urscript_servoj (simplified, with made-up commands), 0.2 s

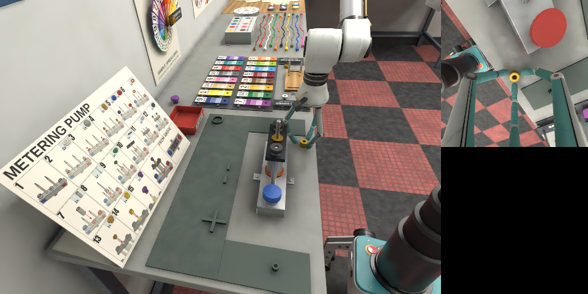R joints 120 33 -123 138 93 -62 149, 410 -66 16, -1 0 -100, 62 -79 0, 33, tips 0 -22 200, 21 12 199, -20 12 199. Torso joints 306. Base. Camera 398 582 550, 31 -68 -66, -93 -36 -7
servoj([2.1017, 0.5707, -2.1484, 2.4008, 1.6177, -1.0847, 2.6084])
rq_move(206)
set_thumb([0.000, -0.022, 0.200])
set_index([0.021, 0.012, 0.199])
set_middle([-0.020, 0.012, 0.199])
set_torso([0.306])
set_base([0.000, 0.000, 0.0000])

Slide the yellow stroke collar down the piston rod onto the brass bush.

servoj([2.0974, 0.5706, -2.1517, 2.4005, 1.6084, -1.0828, 2.6104])
rq_move(217)
set_thumb([0.000, -0.017, 0.199])
set_index([0.018, 0.011, 0.199])
set_middle([-0.017, 0.010, 0.199])
